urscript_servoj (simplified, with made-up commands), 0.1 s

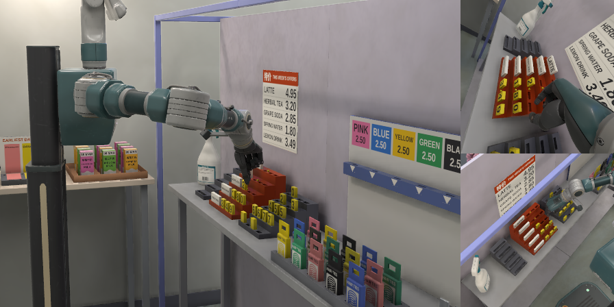R joints 88 48 -101 112 83 -37 -12, 505 -23 125, 17 3 -99, 28 96 7, 9, tips 15 30 124, 15 65 125, 7 43 74, -10 40 66, -21 39 60. Torso joints 625. Base. Camera 218 -1996 519, 12 98 -16, 99 -12 0
servoj([1.5347, 0.8391, -1.7591, 1.9488, 1.4480, -0.6484, -0.2032])
rq_move(230)
set_thumb([0.015, 0.030, 0.124])
set_index([0.015, 0.065, 0.125])
set_middle([0.007, 0.043, 0.074])
set_ring([-0.010, 0.040, 0.066])
set_little([-0.021, 0.039, 0.060])
set_torso([0.625])
set_base([0.000, 0.000, 0.0000])

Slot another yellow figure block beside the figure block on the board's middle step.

servoj([1.4732, 0.8629, -1.6696, 1.8393, 1.7983, -0.7923, -0.8048])
rq_move(232)
